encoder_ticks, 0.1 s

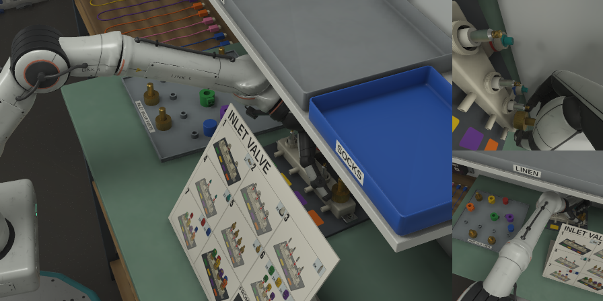R joints 0 34 79 -77 41 14, 837 -158 65, 8 -73 -68, 100 9 2, 25, tips 21 34 177, 22 99 178, 9 61 103, -14 56 88, -31 56 81. Torso joints 320. Base. Camera 407 -1131 1130, 14 72 -68, 98 -22 -3
2046,2436,2943,1177,2515,2205,25,21,34,177,22,99,178,9,61,103,-14,56,88,-31,56,81,320,0,0,2048

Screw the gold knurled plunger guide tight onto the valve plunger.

2058,2401,3015,1110,2418,2263,24,21,34,177,22,98,178,9,62,105,-14,56,91,-30,56,83,320,0,0,2048
